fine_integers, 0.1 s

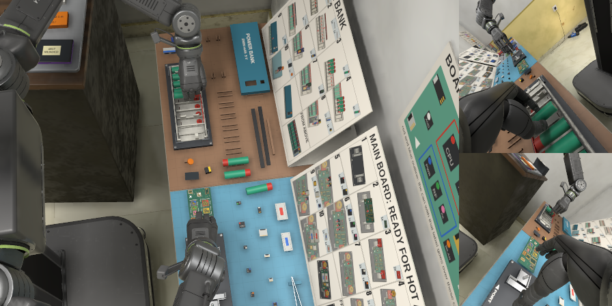R 409 -101 935, 0 0 -100, 9 100 0, 81, tips 13 -10 103, 18 89 104, 3 90 105, -11 90 102, -24 88 86. L 437 297 897, -4 0 -100, 1 100 0, 6, tips 15 -25 104, 15 -51 106, 5 -38 53, -9 -36 47, -18 -35 43. Base. Camera 417 -417 2140, 7 39 -92, 99 -16 1
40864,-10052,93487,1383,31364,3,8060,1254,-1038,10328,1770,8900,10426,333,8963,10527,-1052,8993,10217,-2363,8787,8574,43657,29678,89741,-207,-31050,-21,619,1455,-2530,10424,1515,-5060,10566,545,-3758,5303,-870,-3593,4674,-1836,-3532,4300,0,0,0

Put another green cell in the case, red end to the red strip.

40847,-10054,93495,1384,31363,5,8060,1252,-1034,10329,1776,8898,10428,330,8961,10529,-1056,8989,10218,-2366,8784,8576,43703,29653,89765,-885,-31029,-24,0,1559,-4011,9935,1609,-3641,10035,545,-3760,5295,-895,-3525,4708,-1803,-3533,4311,12,20,-5
